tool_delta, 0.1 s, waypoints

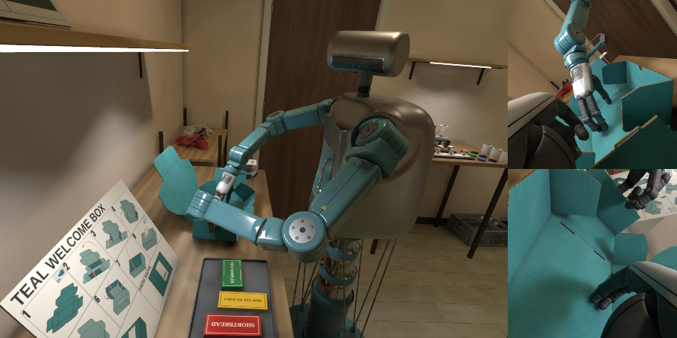R -90 595 1036, -15 99 5, -41 -2 -91, 83, tips 14 -4 124, 20 93 125, 5 95 125. L -94 534 829, -1 94 33, 3 33 -94, 29, tips 16 -16 107, 16 -77 108, 6 -44 74. Base. Camera 611, 3 38 93, 100 -7 0

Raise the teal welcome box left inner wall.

R502496512502500500497t501503501i501502500m500499500 L503445485519500500499t501500500i501500500m500500500 B500500500
